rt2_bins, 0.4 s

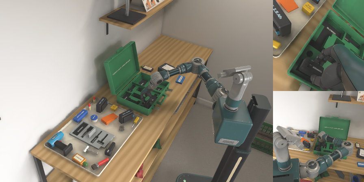R 524 -307 79, -28 16 -95, 89 -32 -32, 28, tips 15 25 124, 23 68 125, 7 68 125, -10 42 56, -22 42 51. Base. Camera 491 1090 1284, 7 -78 -62, -99 -14 7

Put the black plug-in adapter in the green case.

0 128 128 120 128 129 126 220 128 117 132 129 134 130 128 134 130 128 128 128 128 128 128 128 128 128
